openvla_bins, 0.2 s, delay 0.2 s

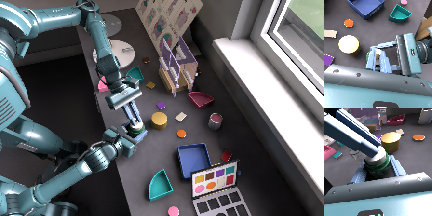R -92 75 1022, 49 -39 78, 84 46 -30, 57. L -90 43 980, 40 87 29, -76 49 -43, 12. Base. Camera 1631, 5 -61 -79

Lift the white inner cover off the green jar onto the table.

128 128 128 128 128 128 111 112 114 133 128 128 128 1 128 128 128
